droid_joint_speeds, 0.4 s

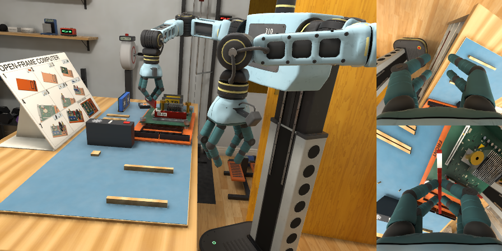R joints 102 59 -110 112 -89 78 48, 443 -237 129, 1 0 -100, -100 -8 -1, 0, tips 19 -7 130, 19 9 131, -19 9 130, -19 -7 130. L joints 108 78 -114 120 90 -82 -137, 402 320 141, 0 -1 -100, 100 4 0, 31, tips 19 24 131, 19 -23 131, -19 -24 131, -19 24 131. Torso joints 747. Base. Camera 666 766 396, -34 -87 -35, -94 34 6

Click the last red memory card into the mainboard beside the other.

[-0.01, 0.02, 0.02, 0.35, -0.08, 0.03, -0.91, 1.00, 0.000, 0.000, 0.000, 0.000, 0.000, 0.000, 0.000, 0.000, 0.000, 0.000, 0.000, 0.000, 0.00, 0.00, 0.00, 0.00, 0.00, 0.00, 0.00, 0.72, 0.000, 0.000, 0.000, 0.000, 0.000, 0.000, 0.000, 0.000, 0.000, 0.000, 0.000, 0.000, 0.000, 0.000, 0.000, 0.000]
